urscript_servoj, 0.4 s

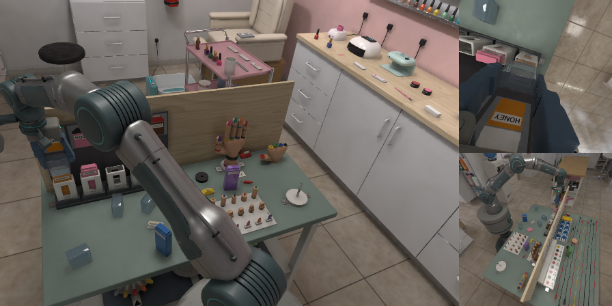R joints -6 49 62 -2 65 30, 742 64 185, 6 -3 -100, 39 92 0, 58. Torso joints 157. Base. Camera -98 290 878, 46 -62 -63, -74 -67 12
servoj([-0.1013, 0.8622, 1.0847, -0.0350, 1.1348, 0.5157])
rq_move(90)
set_torso([0.157])
set_base([0.000, 0.000, 0.0000])

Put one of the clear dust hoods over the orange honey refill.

servoj([-0.1010, 0.8838, 1.1095, -0.0360, 1.0887, 0.5175])
rq_move(99)
set_base([0.000, 0.000, 0.0003])
